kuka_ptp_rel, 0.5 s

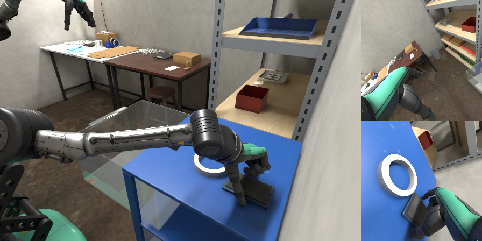R joints 15 56 36 47 54 -56 -68, 373 -812 228, 1 -42 -91, 100 0 1, 59, tips 13 -4 124, 15 97 125, 6 44 74, -10 40 66, -22 39 60. L joints 85 7 -52 88 39 -110 55, 532 -30 513, 0 0 -100, -100 0 0, 96, tips 15 12 123, 21 -106 124, 4 -106 125, -13 -107 122, -28 -104 102. Torso joints 292. Camera 2 -873 605, 71 48 -51, 56 -83 -1

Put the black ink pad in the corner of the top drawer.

R: PTP_REL {A1 -0.44, A2 0.10, A3 0.28, A4 0.74, A5 -0.09, A6 -0.41, A7 0.50}
R: GRIP(30.3)
R: SET_thumb({thumb_x 0.1, thumb_y 16.8, thumb_z 0.0})
R: SET_index({index_x -0.7, index_y -13.8, index_z 0.4})
L: PTP_REL {A1 -0.06, A2 0.14, A3 0.06, A4 0.09, A5 0.03, A6 0.02, A7 -0.04}
